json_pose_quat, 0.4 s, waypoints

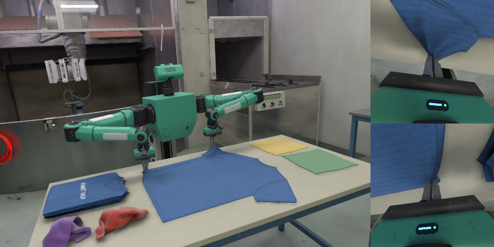R 336 -351 833, -15 3 -99, -22 -98 0, 3. L 338 133 852, -6 1 -100, -22 -98 0, 4. Base. Camera 1550 -839 1383, -82 52 -23, 55 83 -7
{"right": {"position": [0.336, -0.351, 0.833], "rotation": [0.009, -0.991, 0.109, 0.076], "gripper": 0.003}, "left": {"position": [0.338, 0.133, 0.852], "rotation": [0.002, -0.993, 0.111, 0.031], "gripper": 0.004}, "base": [0.000, 0.000, 0.000]}

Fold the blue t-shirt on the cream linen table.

{"right": {"position": [0.345, -0.353, 0.841], "rotation": [0.011, -0.988, 0.110, 0.108], "gripper": 0.000}, "left": {"position": [0.355, 0.130, 0.874], "rotation": [0.004, -0.992, 0.111, 0.054], "gripper": 0.000}}
